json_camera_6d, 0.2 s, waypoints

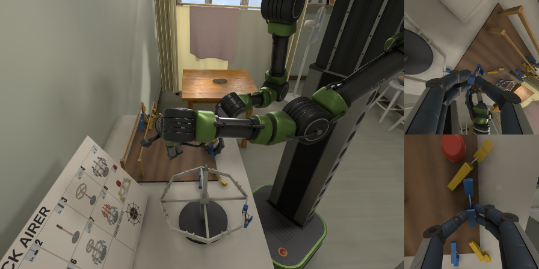R 41 71 971, -2 81 59, 100 -3 8, 7, tips 0 -12 145, 12 12 147, -12 12 146. L -101 50 734, -5 55 83, -53 -72 45, 4, tips 0 12 145, 12 -10 146, -12 -7 146. Base. Camera 662, 3 -81 -58
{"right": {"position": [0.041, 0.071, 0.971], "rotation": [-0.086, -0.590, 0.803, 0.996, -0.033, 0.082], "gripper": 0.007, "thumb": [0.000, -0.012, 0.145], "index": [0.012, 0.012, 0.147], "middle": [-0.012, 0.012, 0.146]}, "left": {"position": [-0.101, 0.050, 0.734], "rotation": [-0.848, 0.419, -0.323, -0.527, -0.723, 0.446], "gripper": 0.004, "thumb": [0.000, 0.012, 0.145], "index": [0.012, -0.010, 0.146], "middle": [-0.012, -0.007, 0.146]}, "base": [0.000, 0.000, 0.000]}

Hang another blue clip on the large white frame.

{"right": {"position": [0.042, 0.047, 0.953], "rotation": [-0.085, -0.590, 0.803, 0.996, -0.033, 0.082], "gripper": 0.000, "thumb": [0.000, -0.004, 0.141], "index": [0.012, 0.005, 0.144], "middle": [-0.012, 0.005, 0.144]}, "left": {"position": [-0.074, 0.062, 0.736], "rotation": [-0.839, 0.369, -0.399, -0.544, -0.577, 0.610], "gripper": 0.000, "thumb": [0.000, 0.005, 0.142], "index": [0.012, -0.002, 0.143], "middle": [-0.012, -0.005, 0.146]}, "base": [0.000, 0.000, 0.000]}
